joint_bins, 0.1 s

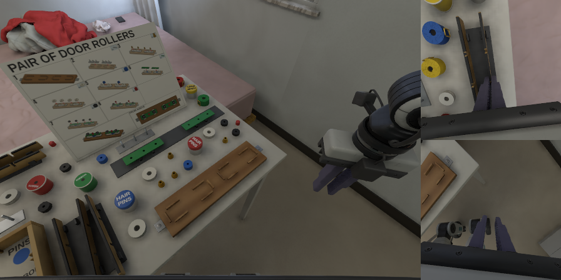R joints 93 70 -97 133 -92 87 -102, 329 -269 94, 0 -1 -100, -26 -97 1, 21. L joints 90 74 -109 52 -78 75 -74, 414 667 31, 0 0 -100, 77 64 0, 4. Torso joints 305. Base. Head 0 52. Camera 145 0 507, 62 0 -79, 0 -100 0

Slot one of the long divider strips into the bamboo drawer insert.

128 128 128 128 128 128 128 42 133 130 130 130 124 134 129 0 128 128 128 128 128 128
